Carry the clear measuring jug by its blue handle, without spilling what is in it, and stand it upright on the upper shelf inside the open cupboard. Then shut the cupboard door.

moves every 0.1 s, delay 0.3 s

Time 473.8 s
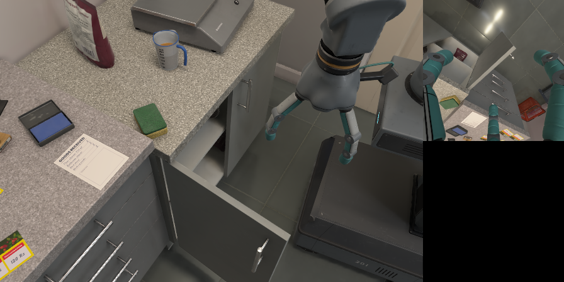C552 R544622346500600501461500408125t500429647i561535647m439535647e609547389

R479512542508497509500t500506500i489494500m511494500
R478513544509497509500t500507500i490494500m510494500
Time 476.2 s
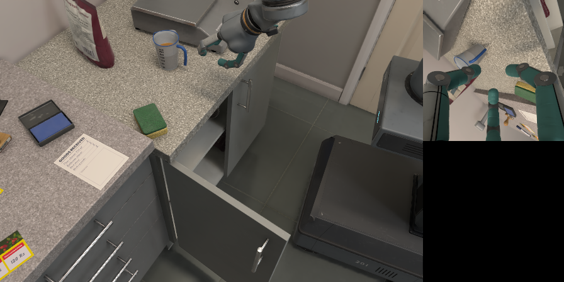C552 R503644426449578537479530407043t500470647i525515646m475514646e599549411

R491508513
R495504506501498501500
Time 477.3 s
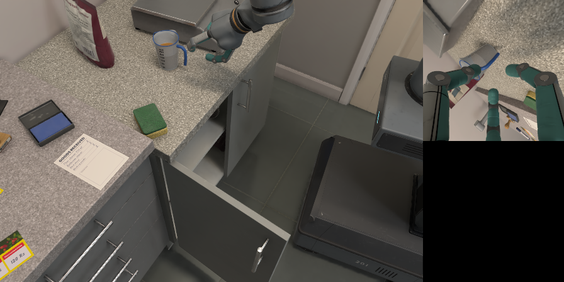C552 R497650436444574536484533407043t500470647i525515646m475514646e593553416

R479529514t500506498i492495497m507496497
R477531515500501500500t500503499i497498499m503499499
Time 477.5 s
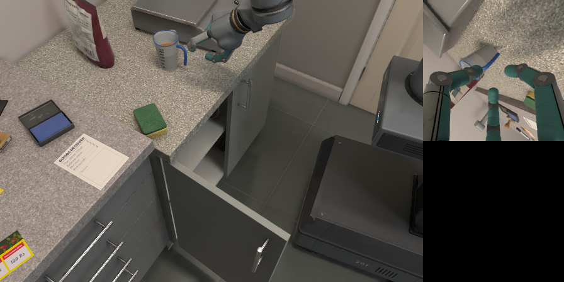C552 R496650436444574536484533407037t500474647i523513647m477513646e592553416

R479529515t500506498i493496497m507496497
R483523512t500498501i503501502m497501502
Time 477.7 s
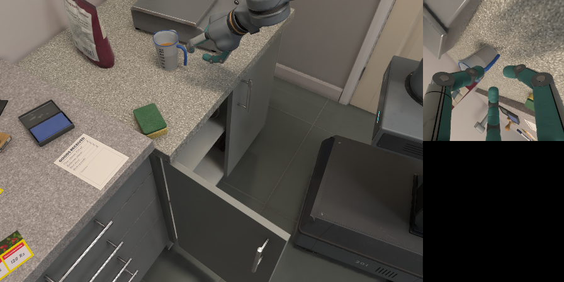C552 R495652437444574537484533407033t500476646i521512646m478512646e590555417

R487517510i504502502m497501502
R492510505t500496502m496502502
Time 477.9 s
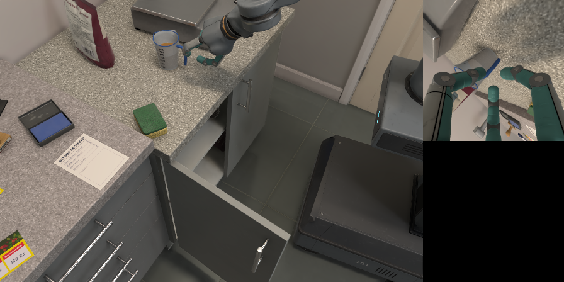C552 R491657439444574537484534407025t500479645i517510645m482510645e585559418

R496504503
hold
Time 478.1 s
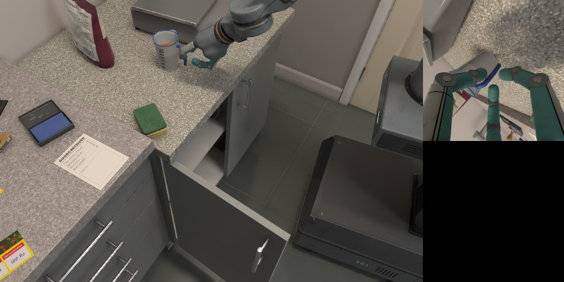C552 R488662442444574537483534407022t500481645i516509644m483510644e582563419

Rt500505500i496498500m504498500
hold
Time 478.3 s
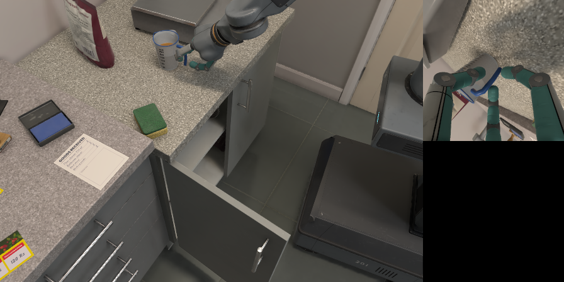C552 R486664443444574537483534407029t500477646i519511646m480511646e580565419

Rt500505500i496498500
Rt500505500i496498500m504498500
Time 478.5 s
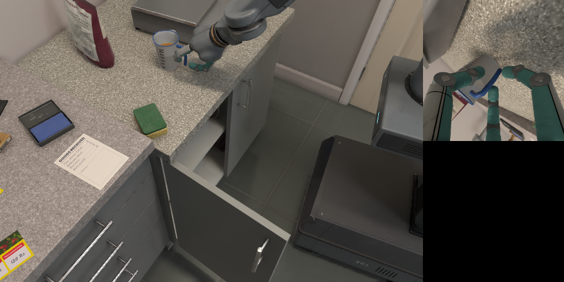C552 R486664443444574537483534407030t500477647i520511646m480511646e579565419

Rt500505500i496498500m504498500
Rt500505500i496498500m504498500
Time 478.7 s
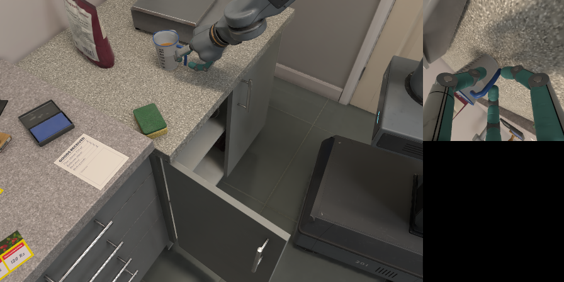C552 R486664443444574537483534407024t500480647i518510646m482510646e579565419

Rt500505500i496498500m504498500
Rt500505500i496497500m504498500
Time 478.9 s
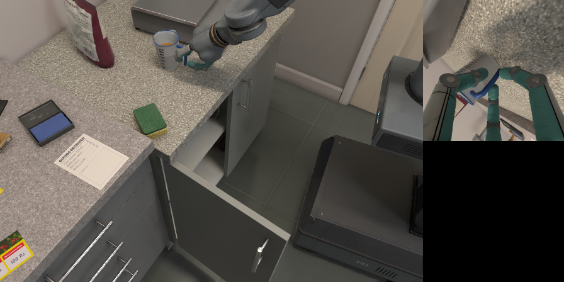C552 R486664443444574537483534407020t500483647i516509647m484509646e579565419

Rt500505500i496497500m504498500
Rt500502500i499499500m501500500
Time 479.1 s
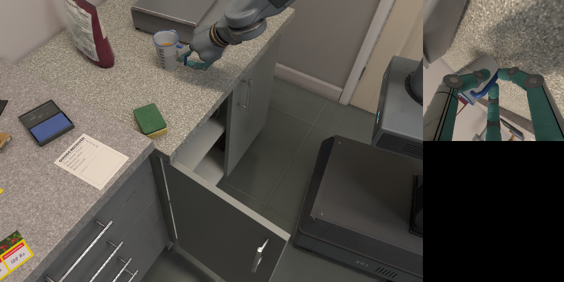C552 R486664443444574537483534407014t500486647i513508647m486508646e579565419

Rt500505497i493496496m507496496
Rt500510494i488493492m513492492
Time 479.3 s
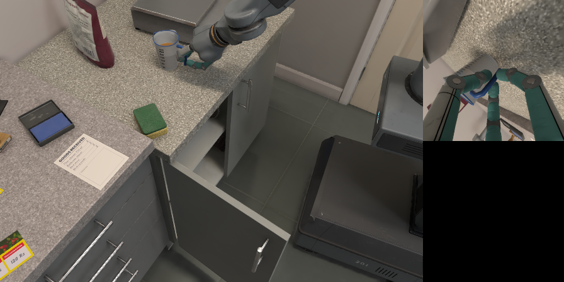C552 R486664443444574537483534407009t500489647i511507647m488507647e579565419

R501498500t500513492i484491489m517490489
R501494500m516491490
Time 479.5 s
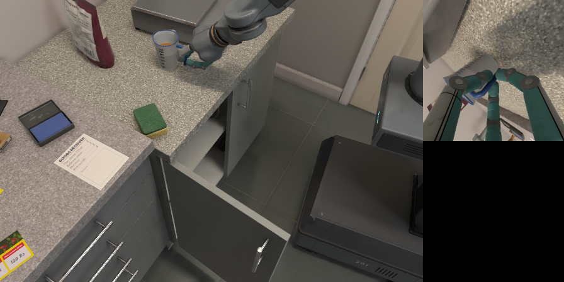C552 R486664443444574537483534407008t500490648i511506647m488507647e579565419

R500489500
R500481500
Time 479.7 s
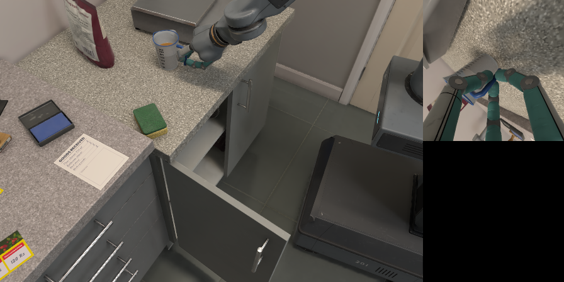C552 R486664443444574537483534407006t500491647i510506646m489506646e579565419

R501476501t500511494i486492491
R501476501
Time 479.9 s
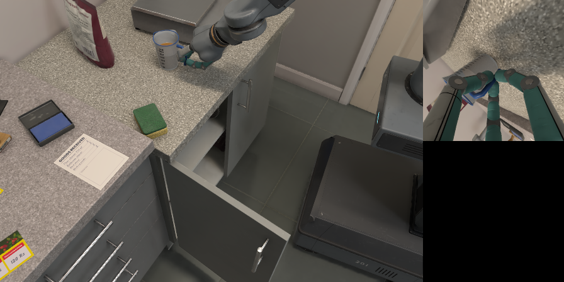C552 R486664443444574537483533407005t500492646i509506646m490506646e579565419

R501479501500500501500
hold
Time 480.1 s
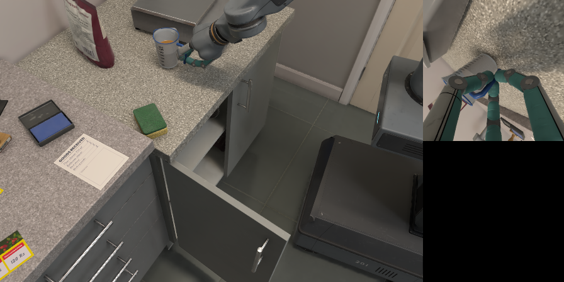C552 R486662443444574537483533407005t500492646i509506646m490506646e580564419

R501492500
hold
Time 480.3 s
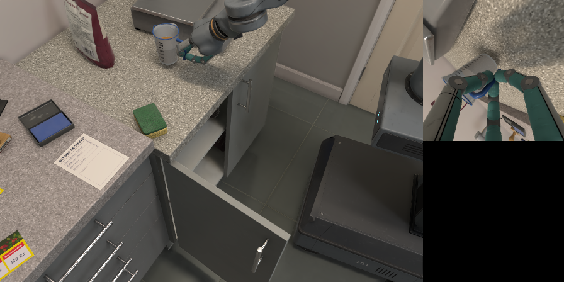C552 R486659443444575537483533407005t500492646i509506646m490506646e582562419

hold
hold
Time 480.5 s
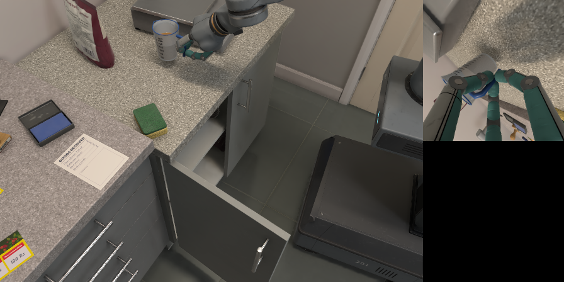C552 R486656443444574537483533407005t500492646i509506646m490506646e583561420

hold
hold
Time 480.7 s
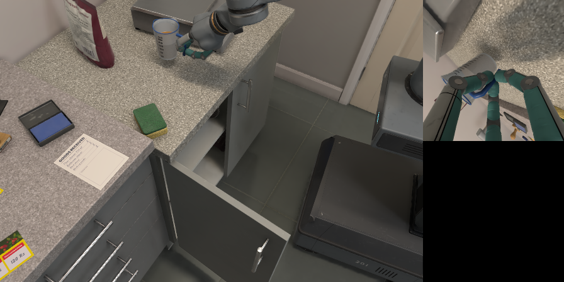C552 R486656443444574537483533407005t500492646i509506646m489506646e583561419

R501497501
Rm516490489
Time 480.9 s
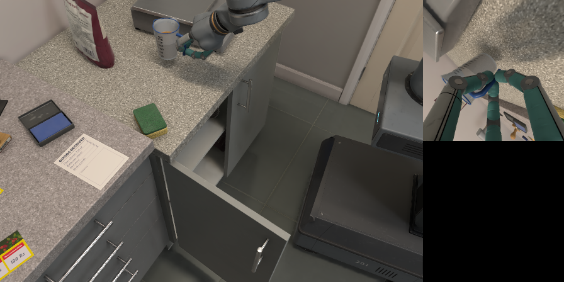C552 R486656443444574537483533407005t500492646i509506646m489506646e583561419

hold
hold
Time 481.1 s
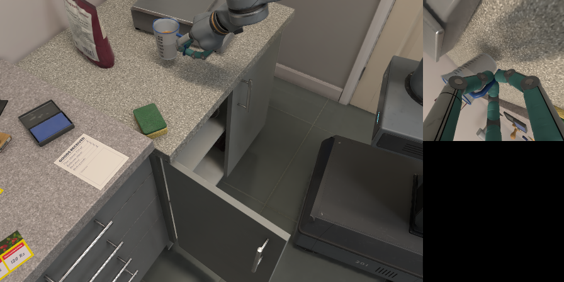C552 R486656443444574537483533407005t500492646i509506646m489506646e583561419

R501497500
R505497496
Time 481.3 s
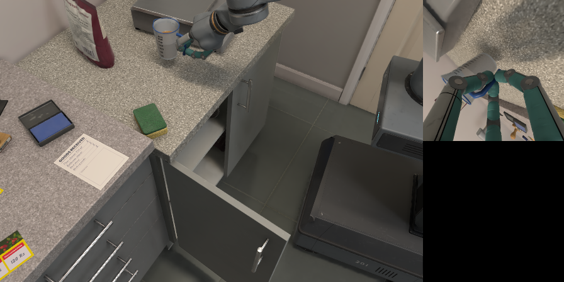C552 R486656443444574537483533407005t500492646i509506646m489506646e583561419

R511497490
R520496481500501501500
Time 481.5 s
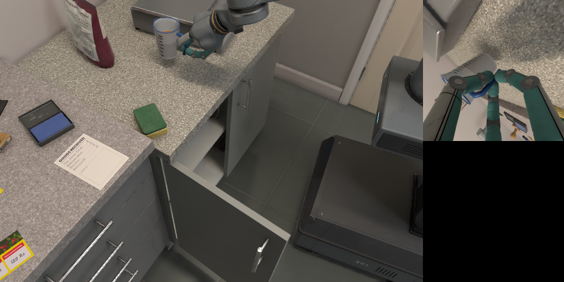C552 R486655443444574537483533407005t500491646i509506646m489506646e583561420

R529495472501502500500
R538495463501503500500
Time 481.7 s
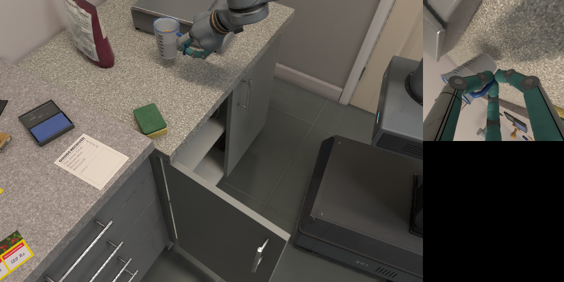C552 R486655443444574537483533407005t500491646i509506646m489506646e584561419

R545495456
R550496452500503500500i488491492m517491489
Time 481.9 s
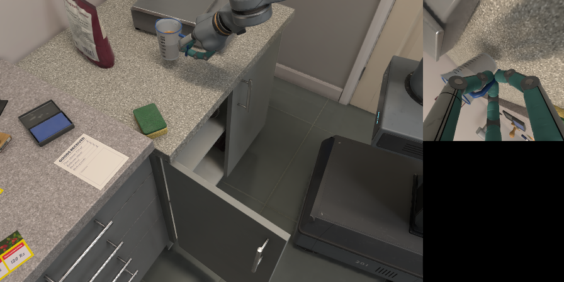C552 R488655440444574537483533407005t500491646i509506646m489506646e585559418

R552498450500503500500
R553500450500503500500
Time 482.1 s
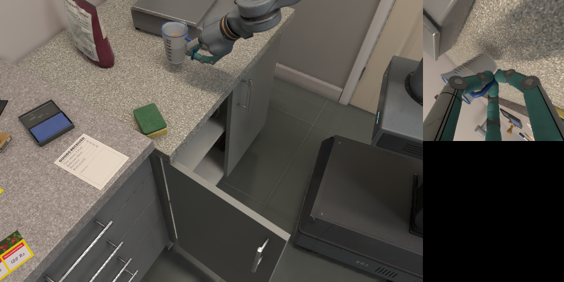C552 R493654435445574538482534408005t500491646i509506646m489506646e588557415

R553504450
R552509450500502500500
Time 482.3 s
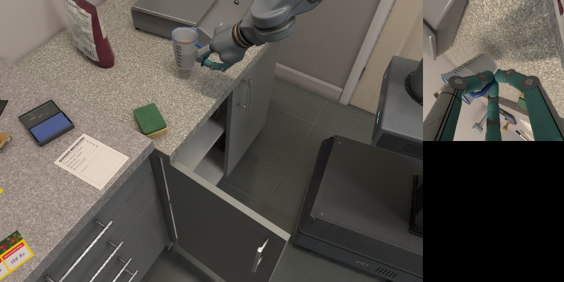C552 R500654428445574539480534408005t500491646i509506646m489506646e592554411

R550515451500502500500
R546526454500503499500
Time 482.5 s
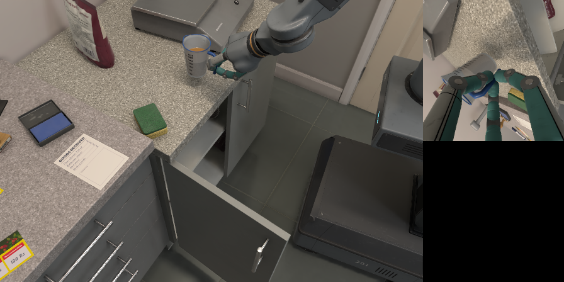C552 R508654420446574540479534408005t500491646i509505646m490506646e596551407

R540536457
R532548463500503499500
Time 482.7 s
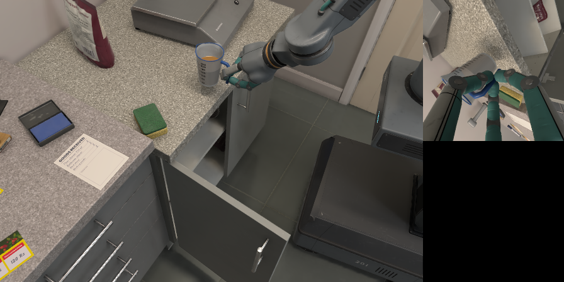C552 R516655412446574540478534408005t500491646i509505646m490506646e599549402

R524556468
R515563475500502500500
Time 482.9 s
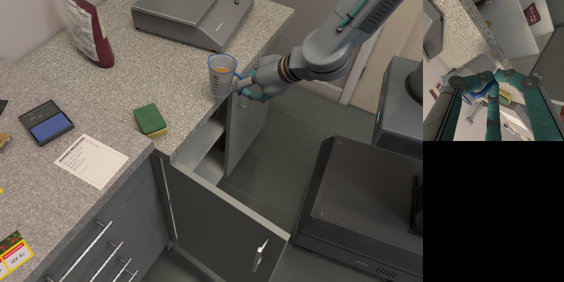C552 R523658404447574541477534409005t500491646i509505646m490506646e601549397

R507567481
R498569488500501501500
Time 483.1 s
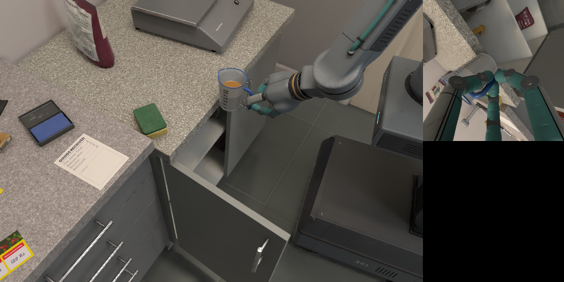C552 R529665398448574542476534409005t500491646i509505646m490506646e600552392

R490569493
R481567501
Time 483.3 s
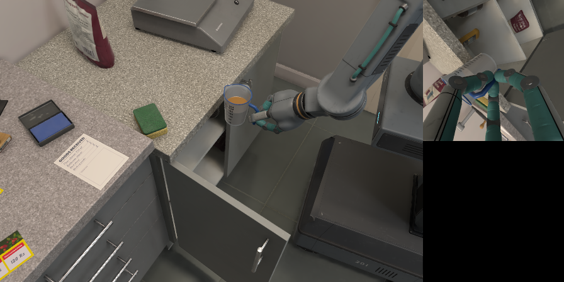C552 R531674393448574543475534410005t500491646i509505646m490506646e595558385

R474565507
R467560514
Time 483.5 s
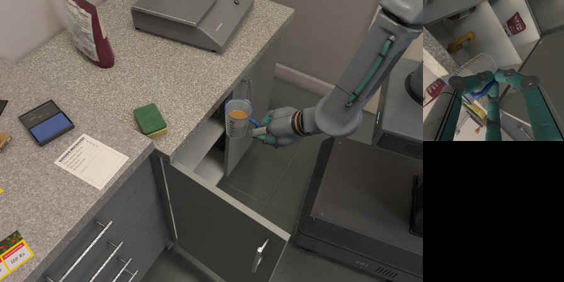C552 R532685391449574543474534410005t500491646i509505646m490506646e590566380

R462556519500498500500
R457551524
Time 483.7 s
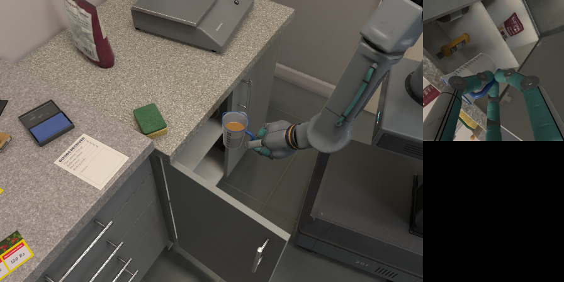C552 R529696390449574543473534410005t500491646i509505646m490506646e584575377

R454546527500497500500
R456539528500497500500
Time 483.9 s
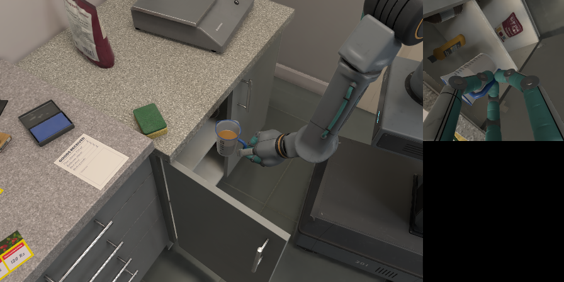C552 R525706392449574543473534410005t500491646i509505646m490506646e577584377

R459532527500496501500
R468524522
